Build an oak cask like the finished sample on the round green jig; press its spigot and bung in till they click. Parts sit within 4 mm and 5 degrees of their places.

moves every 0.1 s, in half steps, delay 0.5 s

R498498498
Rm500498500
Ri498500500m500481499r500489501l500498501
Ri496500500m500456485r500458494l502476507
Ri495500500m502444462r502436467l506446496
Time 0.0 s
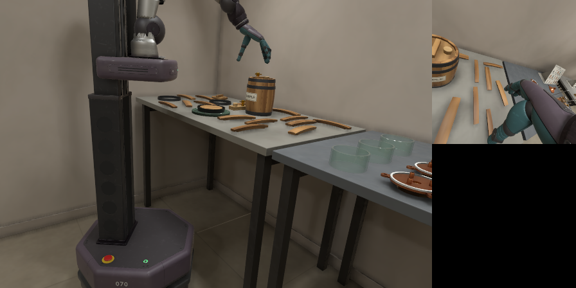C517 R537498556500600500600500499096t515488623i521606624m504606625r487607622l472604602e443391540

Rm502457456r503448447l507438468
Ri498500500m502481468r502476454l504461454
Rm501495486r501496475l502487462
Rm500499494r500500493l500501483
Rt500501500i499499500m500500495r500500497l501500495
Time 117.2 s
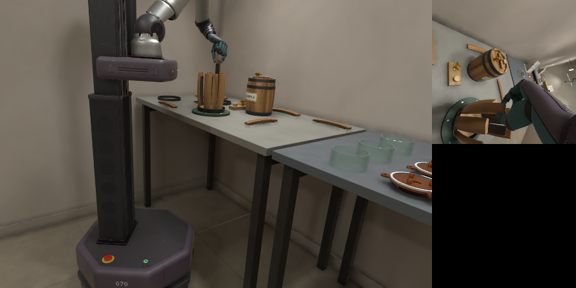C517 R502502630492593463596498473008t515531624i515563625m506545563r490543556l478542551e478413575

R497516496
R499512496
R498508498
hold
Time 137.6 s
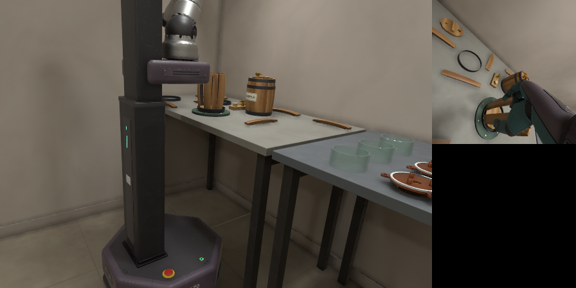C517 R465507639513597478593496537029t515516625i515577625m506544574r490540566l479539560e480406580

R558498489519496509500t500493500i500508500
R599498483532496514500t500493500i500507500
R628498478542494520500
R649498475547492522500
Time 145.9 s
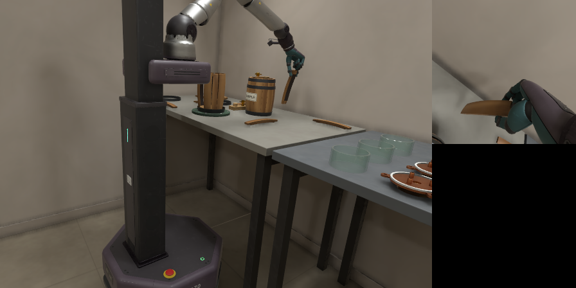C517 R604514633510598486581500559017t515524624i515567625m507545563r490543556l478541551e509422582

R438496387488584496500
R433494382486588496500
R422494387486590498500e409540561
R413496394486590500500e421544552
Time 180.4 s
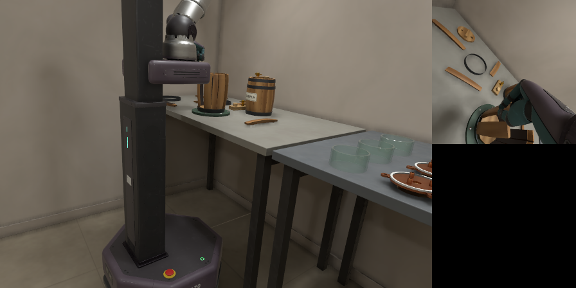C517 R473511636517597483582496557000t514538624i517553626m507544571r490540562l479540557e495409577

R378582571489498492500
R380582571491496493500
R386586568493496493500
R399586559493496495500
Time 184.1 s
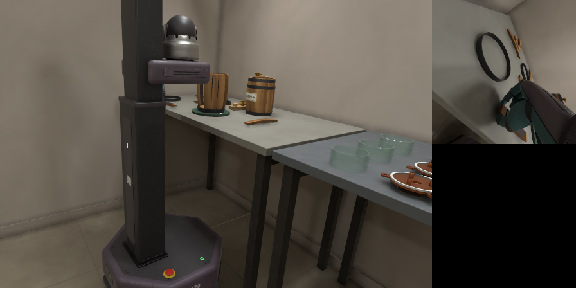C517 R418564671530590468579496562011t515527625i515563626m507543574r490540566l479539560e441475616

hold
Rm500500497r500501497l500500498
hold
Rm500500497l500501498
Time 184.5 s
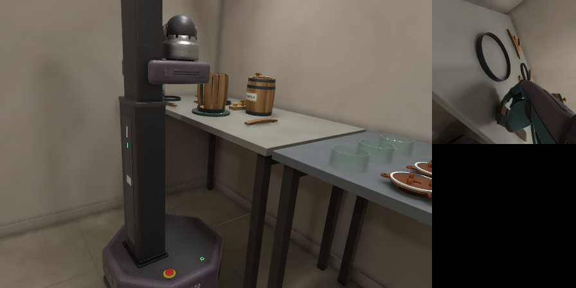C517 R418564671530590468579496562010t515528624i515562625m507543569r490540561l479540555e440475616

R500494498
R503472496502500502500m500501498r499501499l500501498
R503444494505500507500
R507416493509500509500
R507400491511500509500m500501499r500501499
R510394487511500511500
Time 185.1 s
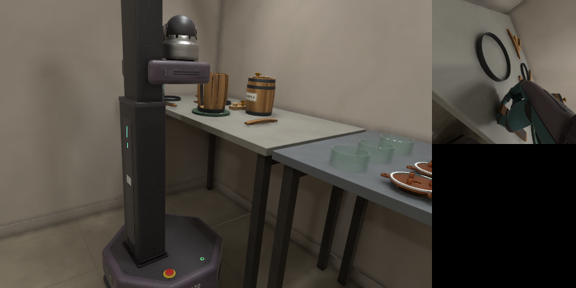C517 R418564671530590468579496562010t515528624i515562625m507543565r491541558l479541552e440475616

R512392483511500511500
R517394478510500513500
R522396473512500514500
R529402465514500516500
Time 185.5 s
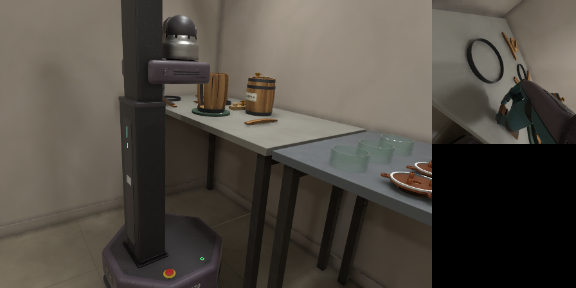C517 R418554670527592472579496562010t515528624i515562625m507544563r490542557l478541551e445467616

R534408458516500518500
R529414461514500516500
R522416471511500509500
R510424483
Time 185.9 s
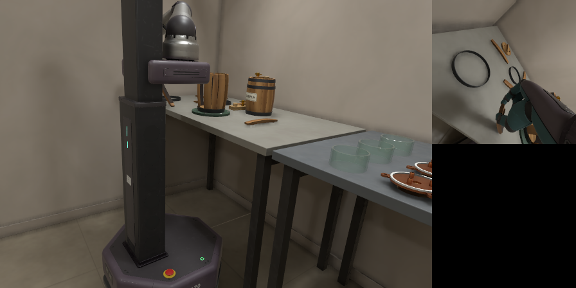C517 R420535668519596479579498562010t515529624i515562625m507545563r490542556l478541551e455450614

R503434492
R501458496
R501480496
hold
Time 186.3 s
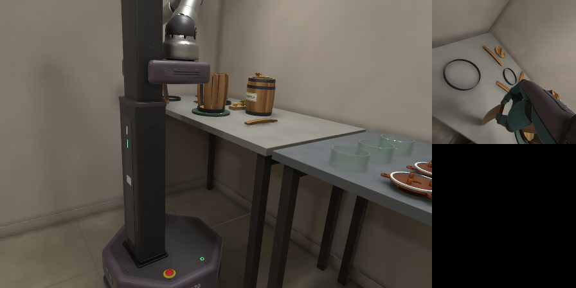C517 R425519662509599488579500562010t515529624i515562625m507545563r490542556l478541551e468433607

hold
R500498498
R504498497500500502500t501514496i502486496r500501500
R524498485504500503500t501519494i503481493
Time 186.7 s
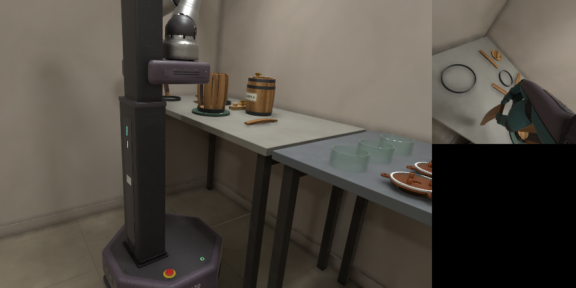C517 R426509660509599489579500562010t515529624i515562625m507545563r490542556l478541551e471426602

R552496471507502505500
R589496453513502510500t502521493i504480492
R615496440519502513500
R632498431520504515500
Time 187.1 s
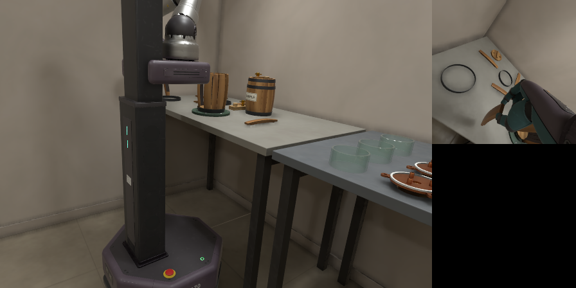C517 R426508660509599489579500562010t515529624i515562625m507545563r490542556l478541551e471426601

R637498427520504515500
R632498431520504515500
R624498434519502513500
R611498440517502512500e538456380
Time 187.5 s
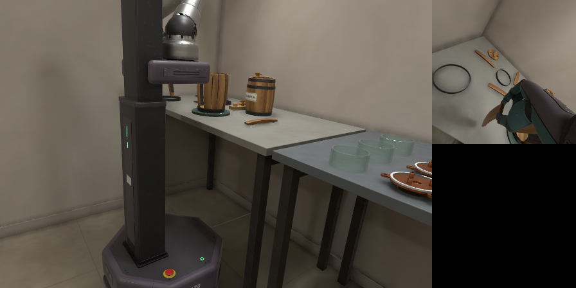C517 R437508655504600495579500561009t515530624i516561625m507545563r490543556l478541551e479421596

R598500444515502510500e523464390
R584504446511502508500
R567508448507502505500
R551510452
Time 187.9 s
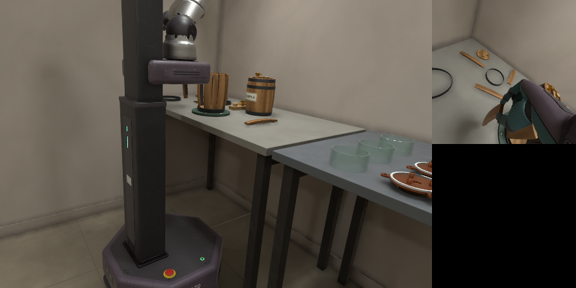C517 R460508644495600508580499559009t515530624i518562625m507545563r490543556l478541551e495408575

R538510457t504520493
R527510465
R520508474
R512504483
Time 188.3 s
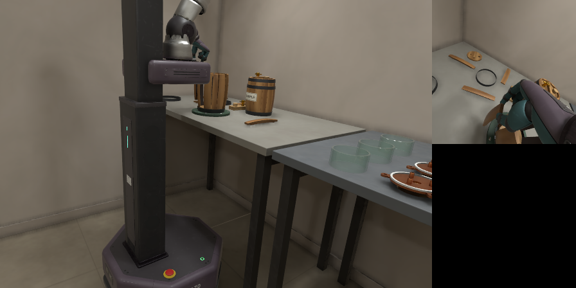C517 R477509634489598517581499558009t514530624i518562625m507545563r490543556l478541551e500401554

hold
hold
hold
R512498483511500508500
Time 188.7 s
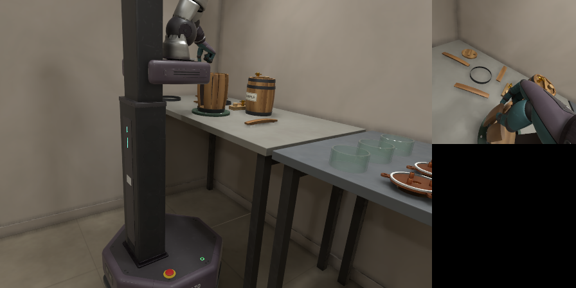C517 R484511627489598518581499558009t515530624i518562625m507545563r490543556l478541551e498398545

R525498467518500515500e485488444
R532500454524500517500
R530500454522500517500t504520493
R523502461518500515500
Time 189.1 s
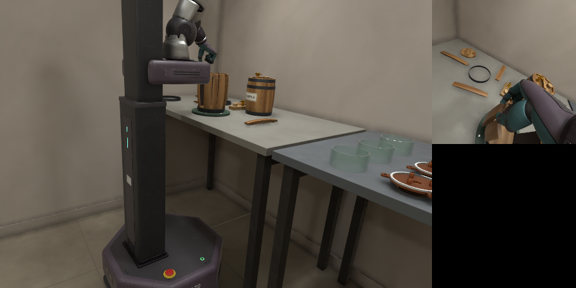C517 R485511626489598518581499558009t515530624i518562625m507545563r490543556l478541551e497397544

R518500468516500514500
R513498476513500510500
R508498487509500507500
R488502515507500505500
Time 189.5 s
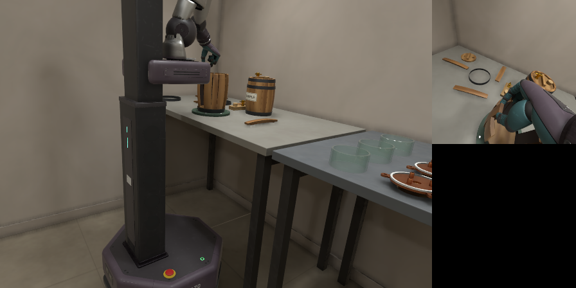C517 R489511621482594528582499558009t515530624i518562625m507545563r490543556l478541551e495396536

R471506537
R476508531506500503500
R491506511506500503500
R503506494
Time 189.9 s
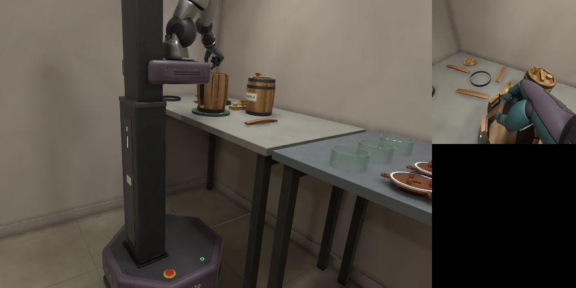C517 R492511616474589537582499558009t517530624i518562625m507545563r490543556l478541551e501398526

R503506492
R503510496
R500514498
R498512498
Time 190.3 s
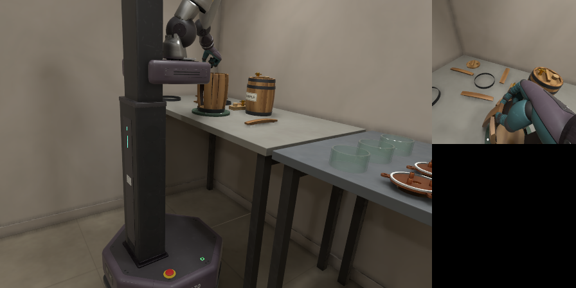C517 R489512621472587540581499558009t517530624i518562625m507545563r490543556l478541551e508402531

hold
hold
hold
hold
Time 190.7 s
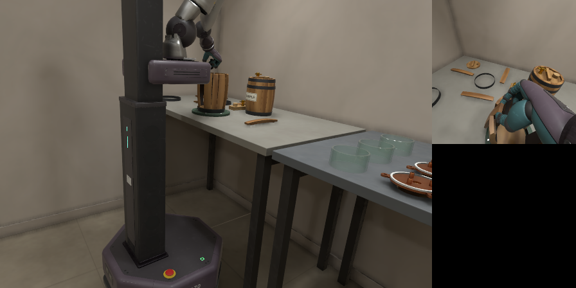C517 R489513621472587541581499558009t517530624i518562625m507545563r490543556l478541551e513404531

hold
R491496509
R483494520
R476494531
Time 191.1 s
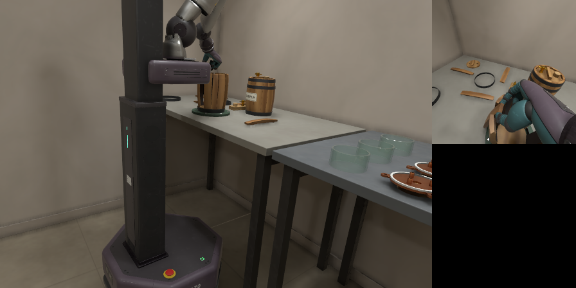C517 R489515621472587541582499558009t517530624i518562625m507545563r490543556l478541551e515406533

R476494531
R479498521t505519494
hold
hold
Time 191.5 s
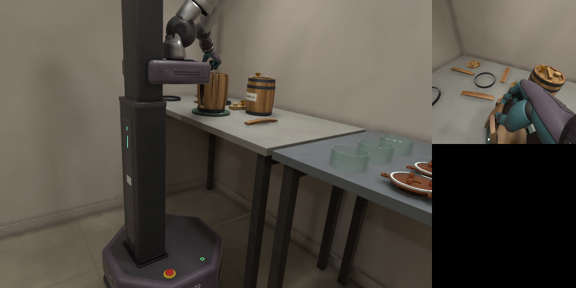C517 R488515621472587541582499558009t517530624i518562625m507545563r490543556l478541551e515406533

hold
hold
hold
hold
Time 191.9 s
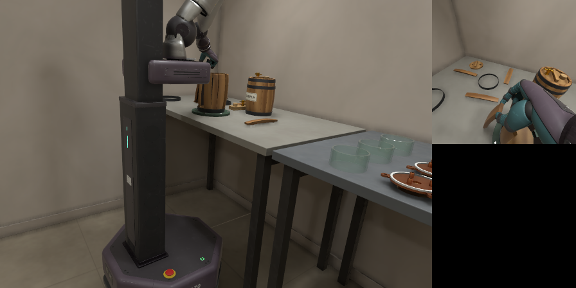C517 R484514627472587541581499558009t518530624i518562625m507545563r490543556l478541551e514406540

hold
Rt501520493
R497490504493498493500
R490476513478496481500e412450513
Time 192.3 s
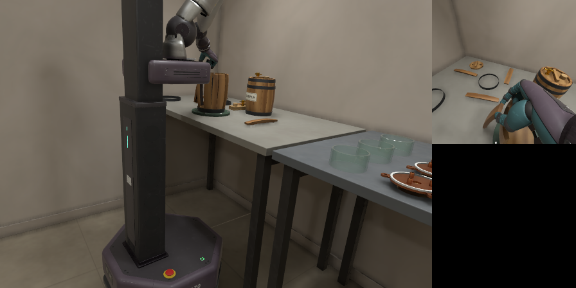C517 R484514627472587541582499558009t519530624i518562625m507545563r490543556l478541551e514406541

R483456522471494472500
R479436523470494470500
R484428516477494477500
R491432505
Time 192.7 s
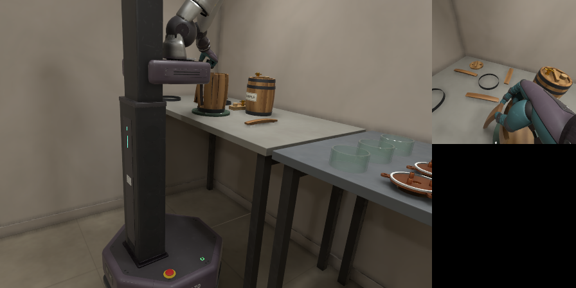C517 R484514627472587541582499558009t518530624i518562625m507545563r490543556l478541551e514406541

R496440497e416476451
R499446496e418482451
R498448498e455492456
R498434498e546512456
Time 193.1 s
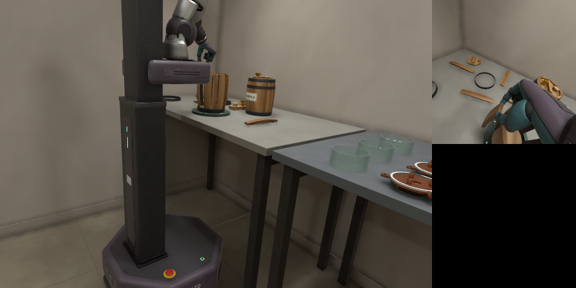C517 R483506630486596525579496561009t518530624i518562625m507545563r490543556l478541551e496397542

R502412498e611528450
R504390499t500520494i501479492e624538448
R504382497e597538456
R505394493e569532465
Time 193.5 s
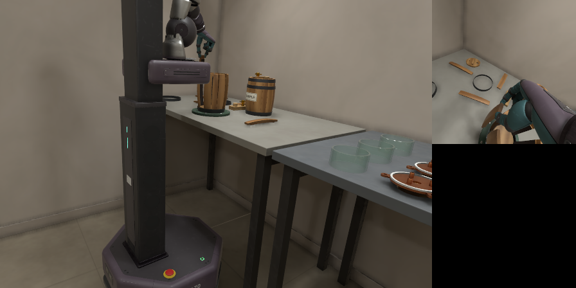C517 R482496630489597521578496562009t518530624i518562625m507545563r490543556l478541551e480391533

R512418485e553528469
R528450473e547528464
R543476461e548534454
R552494456e547538450
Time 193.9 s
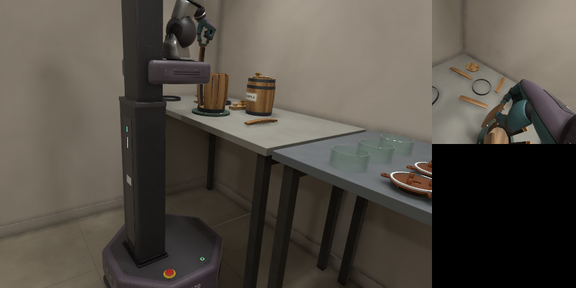C517 R482480630488597521579496562009t518530624i515561625m507545563r490543556l478541551e493395525

R550502458e539536453
R539502467
R527502475
R516500484
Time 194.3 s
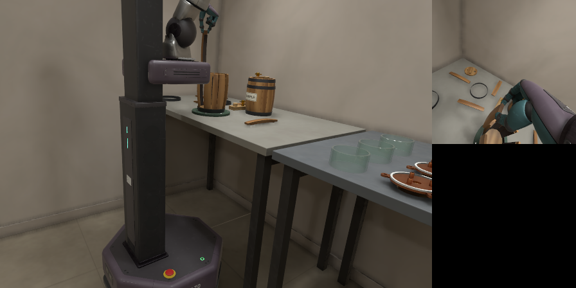C517 R485466628488597521579496562009t517529624i515561625m507545562r490543556l478541551e504401518

R507500491
Rt500520493
hold
hold
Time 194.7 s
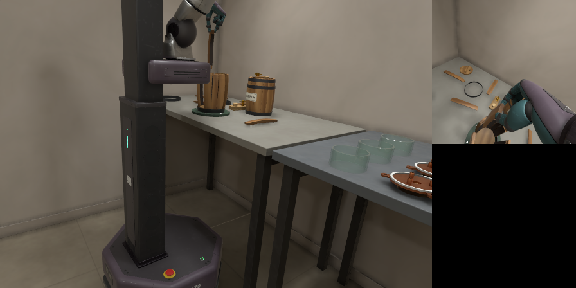C517 R494466621488597521578496562009t517529624i515561625m507545562r490543556l478541551e511407509

hold
hold
R500500498
R498500498
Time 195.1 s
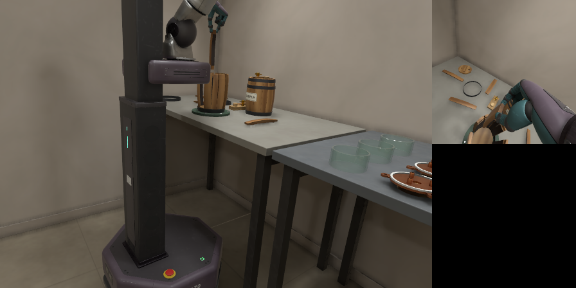C517 R495466619488597521578496562009t517529624i515561625m507545562r490543556l478541551e513409507

hold
Rt500520493
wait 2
R501512494
R501526492
R501532496
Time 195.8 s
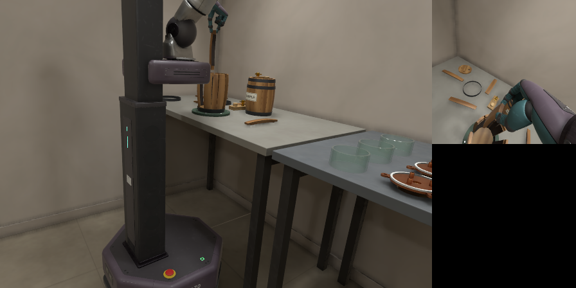C517 R495466619488597521578496562009t516530624i515561625m507545562r490543556l478541551e513409507

R499530504
R496518512
R496508518
R495500520e484484518
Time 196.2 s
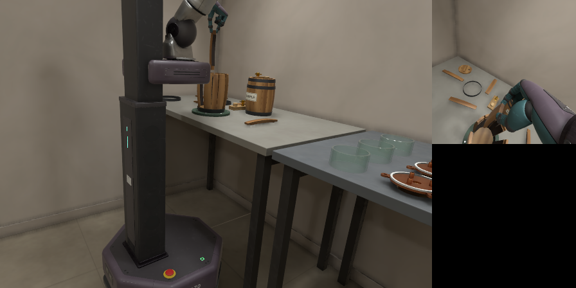C517 R495467619488597521578496562009t515530624i515561625m507545562r490543556l478541551e513409507

R496496518
R497482508
R498466498
R497456494
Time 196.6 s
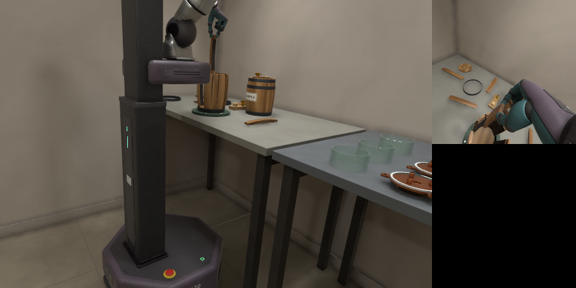C517 R495472620488597521578496562009t515530624i515561625m507545562r490543556l478541551e512408508

R488456498
R466470516498500500500e479480525
R443486533496500499500e455460551
R434502542496500497500
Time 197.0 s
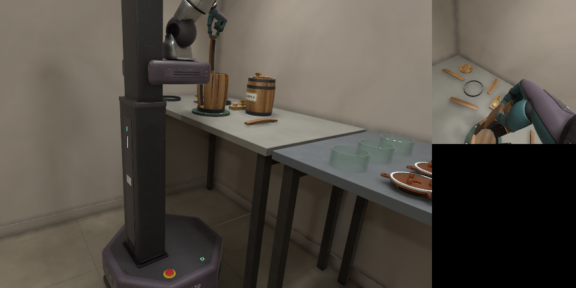C517 R495472623488597521578496562009t515530624i515561625m507545562r490543556l478541551e510406511

R439518536496500497500
R461546523
R481576508e449476532
R496600499e440474528
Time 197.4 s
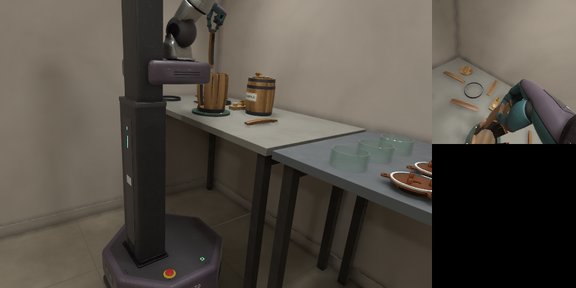C517 R493465624488597521579496562009t515530624i515561625m507545562r490543556l478541551e510406512

R498610498e421470536
R501598496e414472539
R501580496e416478539
R501564496e446488539
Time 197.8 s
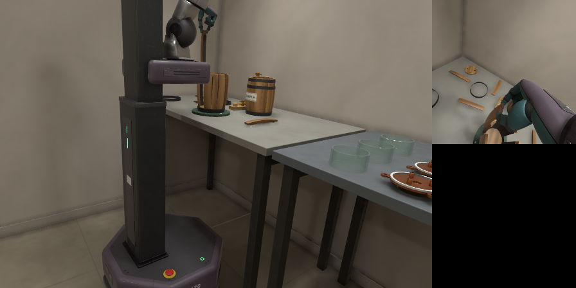C517 R482468631489598518579497562009t515530624i515561625m507545562r490543556l478541551e500398522

R501562496e494500548
R502568498
R502568498
R500560498
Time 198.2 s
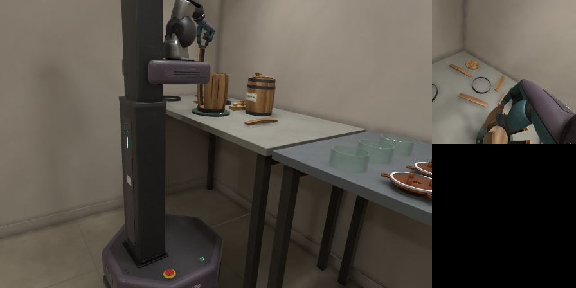C517 R481487631489598518578497562009t515530624i515561625m507545562r490543556l478541551e487393528

R499544496
R501532496
R501518496
hold
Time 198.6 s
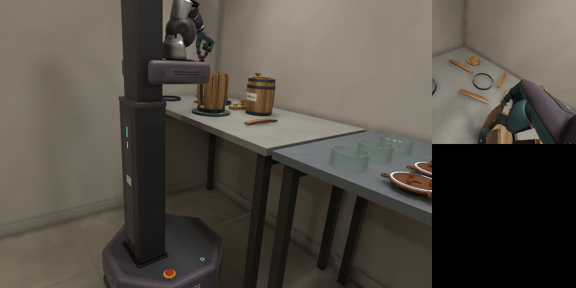C517 R481499631489598518578497562009t515530624i515561625m507545562r490543556l478541551e484393537

hold
hold
hold
hold
